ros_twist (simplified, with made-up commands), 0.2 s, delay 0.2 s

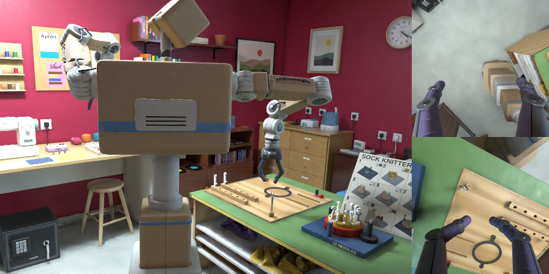R 180 -452 929, 0 1 -100, 62 79 0, 32, tips 0 -25 146, 0 24 147. L 454 279 1205, 0 0 -100, 0 -100 0, 126, tips 0 75 146, 0 -74 147. Base. Camera -1189 4 1380, 97 -12 -19, -12 -99 2

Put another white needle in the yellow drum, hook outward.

right_twist: {linear: {x: 0.195, y: 0.147, z: -0.013}, angular: {x: -0.01, y: -0.05, z: 2.01}}
right_gripper: {position: 0.033}
right_thumb: {thumb_x: 0.000, thumb_y: 0.000, thumb_z: 0.000}
right_index: {index_x: 0.000, index_y: 0.000, index_z: 0.000}
left_twist: {linear: {x: 0.000, y: 0.000, z: 0.000}, angular: {x: 0.00, y: 0.00, z: 0.00}}
left_gripper: {position: 0.126}
left_thumb: {thumb_x: 0.000, thumb_y: 0.000, thumb_z: 0.000}
left_index: {index_x: 0.000, index_y: 0.000, index_z: 0.000}
cmd_vel: {linear: {x: 0.000, y: 0.000}, angular: {z: 0.00}}
